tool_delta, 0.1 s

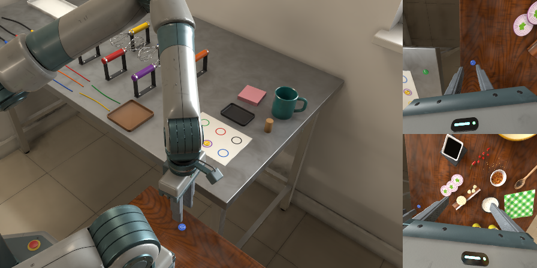R -78 683 252, 0 100 0, -58 0 -81, 128. L -16 803 569, 0 100 1, -49 1 -87, 38. Camera 1644, 3 69 72, 100 -4 0

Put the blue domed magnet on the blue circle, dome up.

R500500500500500500500 L505512523499501500500
